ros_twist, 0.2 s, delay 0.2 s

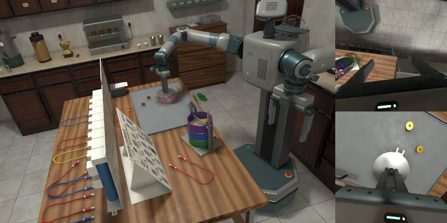R 522 -472 87, 0 0 -100, 1 -100 0, 23. L 506 500 306, 0 0 -100, 0 100 0, 128. Base. Camera 1219 963 915, -37 -76 -53, -86 49 -11

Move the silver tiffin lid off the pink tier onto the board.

right_twist: {linear: {x: 0.124, y: 0.201, z: 0.034}, angular: {x: 0.00, y: 0.00, z: 0.05}}
right_gripper: {position: 0.000}
left_twist: {linear: {x: 0.001, y: 0.002, z: -0.001}, angular: {x: 0.00, y: 0.00, z: 0.00}}
left_gripper: {position: 0.128}
cmd_vel: {linear: {x: 0.000, y: 0.000}, angular: {z: 0.00}}
